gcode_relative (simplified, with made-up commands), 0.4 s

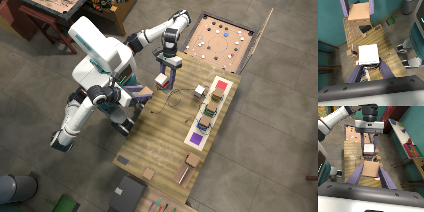R 375 -3 483, 28 64 -72, 96 -12 27, 56. L 395 123 389, 25 -50 -83, -96 0 -29, 52. Base. Camera 719 -214 1416, -26 20 -95, 77 64 -7

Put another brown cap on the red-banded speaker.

T1 G91 G1 X-9.8 Y79.2 Z9.0 A-0.9 B-1.4 C4.9 S53.8
T2 G91 G1 X0.0 Y0.0 Z0.0 A0.0 B0.0 C0.0 S42.7
